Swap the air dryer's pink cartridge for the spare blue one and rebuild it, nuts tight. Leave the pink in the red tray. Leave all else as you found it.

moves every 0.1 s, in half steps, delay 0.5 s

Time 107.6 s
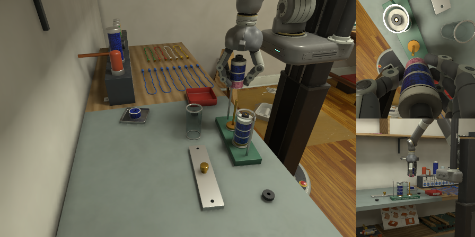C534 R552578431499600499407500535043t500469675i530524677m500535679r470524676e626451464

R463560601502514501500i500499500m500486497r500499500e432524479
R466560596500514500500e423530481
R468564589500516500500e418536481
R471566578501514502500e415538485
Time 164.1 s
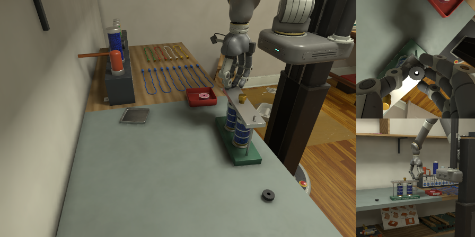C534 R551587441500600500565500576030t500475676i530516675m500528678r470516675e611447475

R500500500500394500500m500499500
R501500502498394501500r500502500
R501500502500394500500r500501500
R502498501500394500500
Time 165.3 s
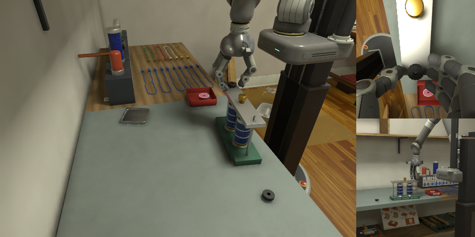C534 R552587441500600500401500486042t500466676i530531678m500532678r470531678e602445485

R500500500500400500500
R498500501500400500500e493502504
R498500501500400500500
R500500500500400500500
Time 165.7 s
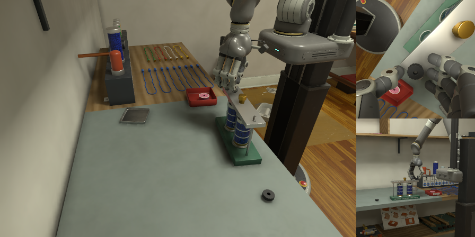C534 R552587441500600500440500420042t500466676i530531678m500532678r470531678e600445488

R498500501500398500500
R498500501500398500500
R500500500500400500500
R500500500500412500500
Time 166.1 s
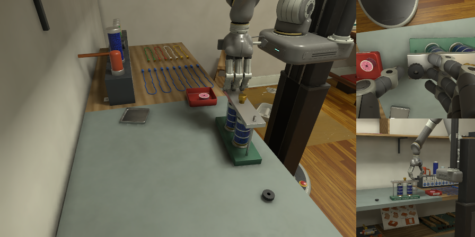C534 R552587441500600500513500401042t500466676i530531678m500532678r470531678e598445490

R500500500500450500500
hold
hold
R500498500500504500500t500502500i500498500m500498500r500499500
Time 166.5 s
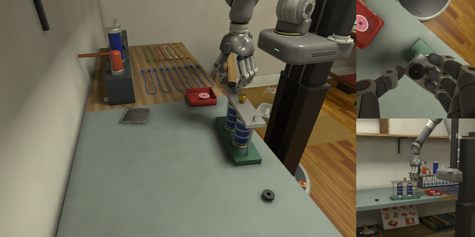C534 R551587441500600500579500439042t500466676i530531678m500532678r470531678e595445492

R499498502500508500500t500510500i500490500m500490500r500490500
R499500502500518500500t500502500i500499500m500499500r500499500
R498500501500534500500t500507498i500497499m500497499r500496499
R500500500500564500500t500510496i500496498m500495498r500496498
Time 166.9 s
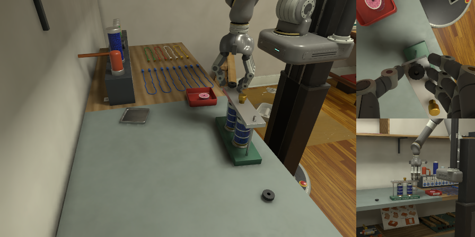C534 R551587441500600500594500467042t500466676i530531678m500532678r470531678e594446493

R501500502500590500500t500516495i500491498m500490498r500491498
R501500502500600500500
R502500501500604500500i500495499m500491498
R502500499502604499500t500510497i500497499m500489497r500497499
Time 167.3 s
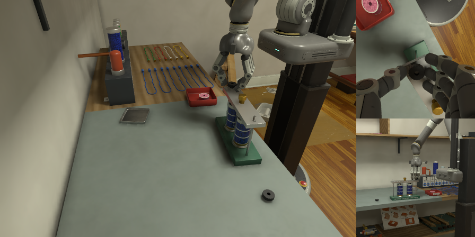C534 R551587441500600500590500457034t500471676i530527678m500528678r470527678e594445493

R502500499502602499500i500497500m500488497r500498500
R501500498500602500500r500498500
R501500498500604500500t500511497
R501500498500604500500i500499500m500488497
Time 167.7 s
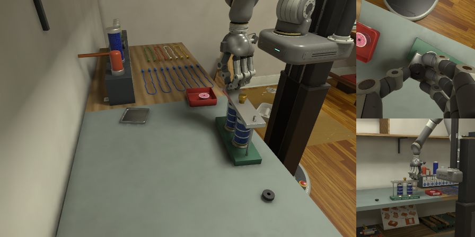C534 R551587442500600500543500410026t500478674i530519676m500527678r470519676e596445492

R499500498501604502500i500499500r500499500
R499500496501602502500t500512496
R499502496500602500500i500499500m500487497r500498500
R497502497500602500500
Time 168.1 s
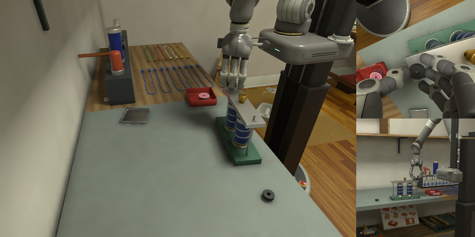C534 R552587442500600500466500406025t500478674i530516676m500527678r470517676e598445489

R497500497500602500500
R497500497500604500500t500513496e514502482
R496502499500604500500
R496502499500602500500
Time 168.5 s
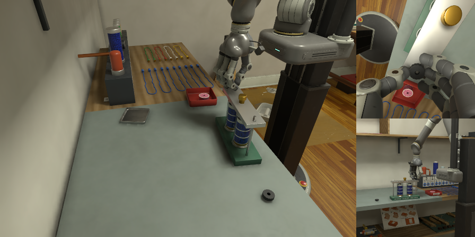C534 R553587441500600500409500458025t500478675i530515676m500526678r470516676e601445487

R496502499500602500500
R496502499500604500500
R494502502501606502500
R494502502501608502500
